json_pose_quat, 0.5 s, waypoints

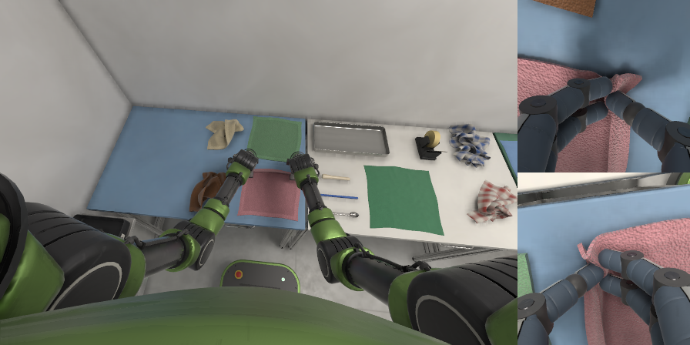R 569 -108 820, 1 0 -100, -100 2 -1, 0, tips 0 -9 145, 12 4 146, -12 3 146. L 563 97 820, 1 0 -100, 100 1 1, 0, tips 0 10 144, 12 -2 146, -12 -3 146. Base. Head 6 63. Camera 96 6 1753, 45 5 -89, 10 -99 0
{"right": {"position": [0.569, -0.108, 0.820], "rotation": [0.003, -0.699, 0.715, -0.002], "gripper": 0.000, "thumb": [0.000, -0.009, 0.145], "index": [0.012, 0.004, 0.146], "middle": [-0.012, 0.003, 0.146]}, "left": {"position": [0.563, 0.097, 0.820], "rotation": [0.004, 0.703, 0.711, 0.003], "gripper": 0.000, "thumb": [0.000, 0.010, 0.144], "index": [0.012, -0.002, 0.146], "middle": [-0.012, -0.003, 0.146]}, "base": [0.000, 0.000, 0.000], "head": [0.101, 1.100]}

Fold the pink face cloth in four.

{"right": {"position": [0.541, -0.109, 0.869], "rotation": [0.039, -0.698, 0.714, -0.040], "thumb": [0.000, 0.022, 0.125], "index": [0.012, -0.020, 0.132], "middle": [-0.012, -0.021, 0.132]}, "left": {"position": [0.536, 0.098, 0.868], "rotation": [0.040, 0.703, 0.709, 0.039], "thumb": [0.000, -0.019, 0.126], "index": [0.012, 0.020, 0.132], "middle": [-0.012, 0.020, 0.132]}, "head": [0.103, 1.100]}
